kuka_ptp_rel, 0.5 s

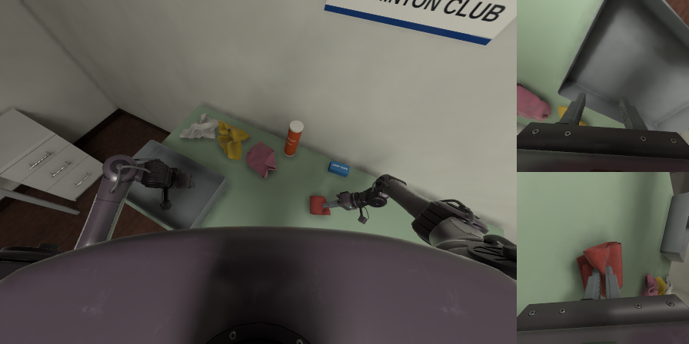R joints 28 43 -59 33 -65 36 63, 363 -325 45, 3 73 -68, 4 68 73, 7. L joints -9 33 4 111 -84 -58 93, 398 297 211, 26 0 -97, 0 100 0, 55. Torso joints 942. Base. Head 0 62. Camera 119 -1 854, 47 0 -88, 0 -100 0

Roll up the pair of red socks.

R: PTP_REL {A1 -8.27, A2 6.98, A3 11.19, A4 16.43, A5 2.49, A6 -12.26, A7 6.81}
R: GRIP(30.0)
L: PTP_REL {A1 -0.12, A2 0.02, A3 0.07, A4 0.10, A5 0.04, A6 0.02, A7 -0.02}
